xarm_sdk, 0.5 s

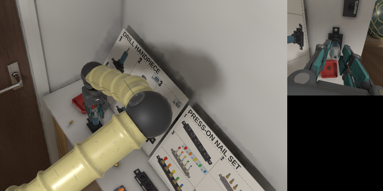R 695 -65 106, 0 0 -100, -84 54 0, 30. Camera -33 -706 1505, 52 31 -80, 58 -81 7
arm.set_servo_cartesian([694.7, -65.4, 105.9, -180.0, -0.1, -122.6])
arm.set_gripper_position(231)

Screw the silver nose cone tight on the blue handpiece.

arm.set_servo_cartesian([694.0, -66.0, 105.7, -180.0, -0.2, -61.9])
